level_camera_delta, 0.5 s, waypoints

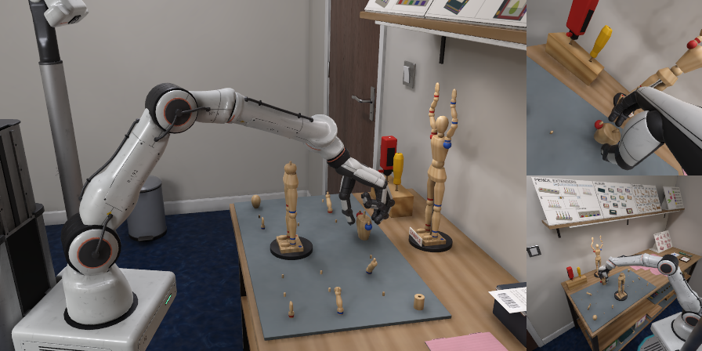R 272 624 1294, 2 100 -8, 99 0 14, 53, tips 21 30 176, 34 104 178, 9 104 178, -14 57 94, -31 55 85. Camera 697, -1 35 94, 100 3 0

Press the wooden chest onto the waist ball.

R500502500500500500493t500504500i500496500m500496500r500500500l500500500
